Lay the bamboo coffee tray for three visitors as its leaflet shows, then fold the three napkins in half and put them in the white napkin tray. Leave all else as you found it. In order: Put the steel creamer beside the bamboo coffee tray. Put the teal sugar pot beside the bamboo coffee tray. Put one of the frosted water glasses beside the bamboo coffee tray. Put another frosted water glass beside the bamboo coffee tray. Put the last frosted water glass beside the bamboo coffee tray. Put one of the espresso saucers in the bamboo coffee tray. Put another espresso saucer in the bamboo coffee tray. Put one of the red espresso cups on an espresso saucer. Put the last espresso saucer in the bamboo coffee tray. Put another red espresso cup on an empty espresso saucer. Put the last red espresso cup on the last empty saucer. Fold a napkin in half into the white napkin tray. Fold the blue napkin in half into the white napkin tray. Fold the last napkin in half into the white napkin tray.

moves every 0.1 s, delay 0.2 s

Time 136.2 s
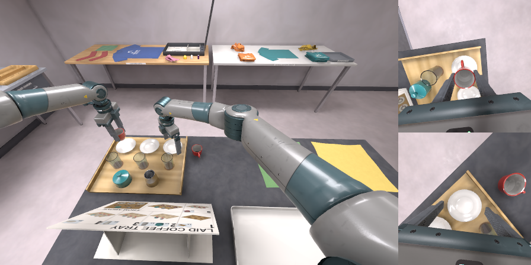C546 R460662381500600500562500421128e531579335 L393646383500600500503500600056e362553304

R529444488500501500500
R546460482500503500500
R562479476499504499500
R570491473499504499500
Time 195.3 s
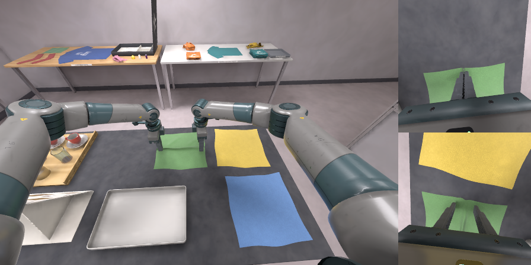C546 R501668385500600500508500400056e571579340 L443670381500600500492500600002e390566325

R501506499
hold
R500502499
hold
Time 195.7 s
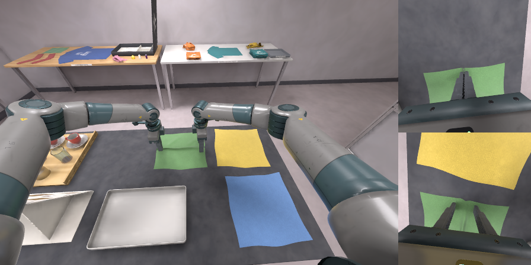C546 R501670385500600500508500400056e570580339 L443670381500600500492500600002e390566325

hold
R500502499500500500497
hold
R500502499500500501497
hold
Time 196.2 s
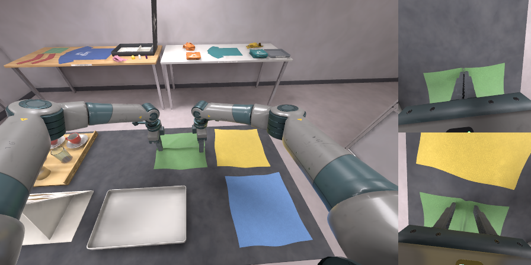C546 R501670385500600500508500400054e570581340 L443670381500600500492500600002e390566325

R500502498500500501497
hold
R501502499500500500497
hold
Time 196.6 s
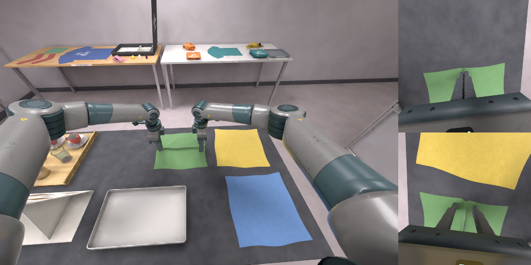C546 R501670386500600500508500400049e570581340 L443670381500600500492500600002e390566325

R501502499500500500497
hold
R501502498500500500497
hold
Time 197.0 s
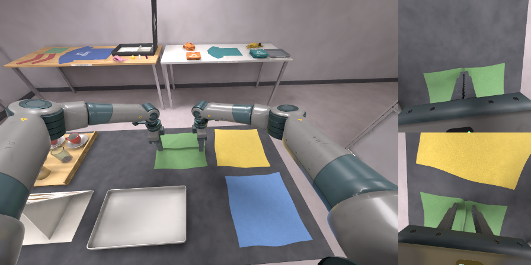C546 R501670386500600500508500400045e570581340 L443670381500600500492500600002e390566325

R501502498500500500497
hold
R500502499500500500497
hold
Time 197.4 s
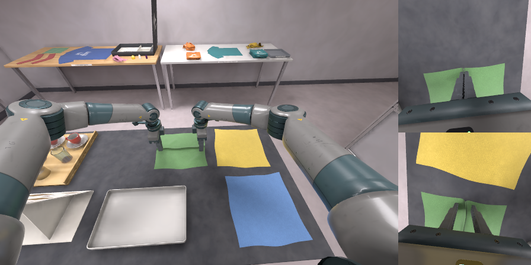C546 R501670385500600500508500400040e570581340 L443670381500600500492500600002e390566325

R501502499500500500497
hold
R501502499500500500497
hold
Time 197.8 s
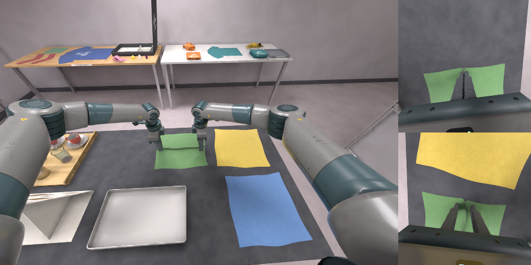C546 R501670386500600500508500400036e570581340 L443670381500600500492500600002e390566325

R501502499500500500497
hold
R501502498500500500497
hold
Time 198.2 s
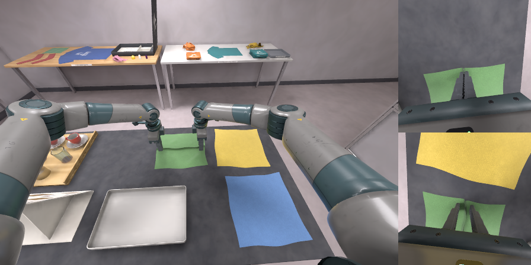C546 R501670386500600500508500400031e570581340 L443670381500600500492500600002e390566325

R501502498500500500497
hold
R501502499500500500497
hold
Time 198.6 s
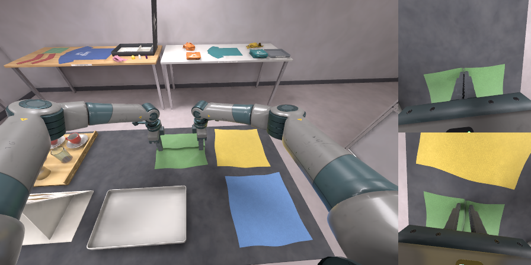C546 R501670386500600500508500400026e570581340 L443670381500600500492500600002e390566325

R501502499500500500497
hold
R501502498500500500497
hold
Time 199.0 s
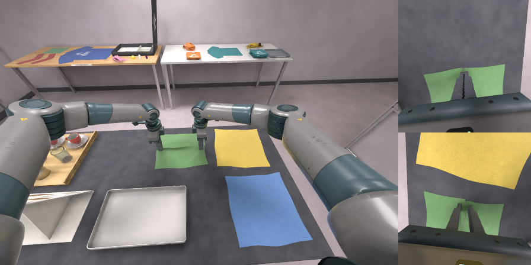C546 R501670386500600500508500400022e570581340 L443670381500600500492500600002e390566325

R501502499500500500497
hold
R501502499501500500497
hold
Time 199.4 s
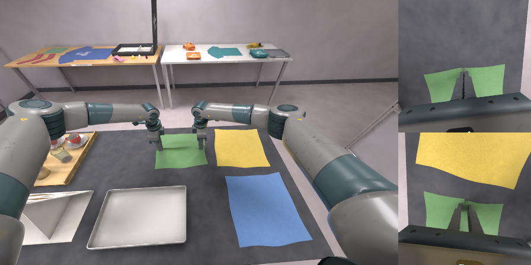C546 R501670385500600500508500400017e570581340 L443670381500600500492500600002e390566325

R501502500501499500497
hold
R501502500500500500497
hold
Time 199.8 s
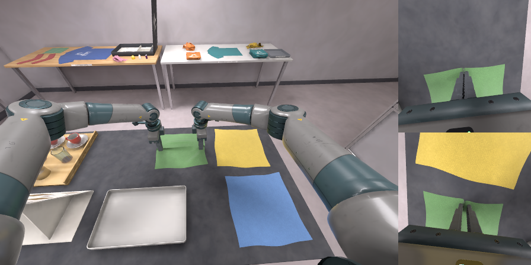C546 R501670385500600500508500400013e570581340 L443670381500600500492500600002e390566325

R501502500500500500497
hold
hold
hold
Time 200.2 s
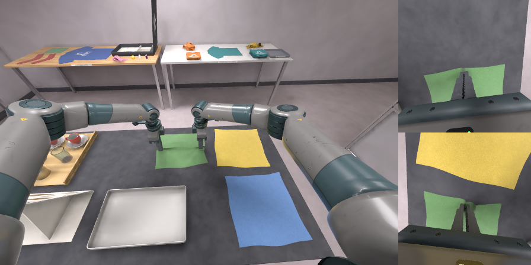C546 R501670385500600500508500400007e570581340 L443670381500600500492500600002e390566325

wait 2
R501500499501500500497 L500498499500500500504
R501497499 L500495499
R501493499 L500492499
R501489498500500500500 L500488499
R501485498 L501484498
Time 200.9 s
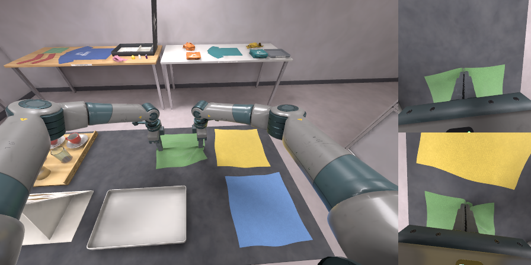C546 R501670385500600500509500400002e570580339 L443670381500600500492500600002e389566325

R501482499500500500497 L501482498
R501479499 L501479499
R501477500 L500477499
R501474499500500500504 L500473499
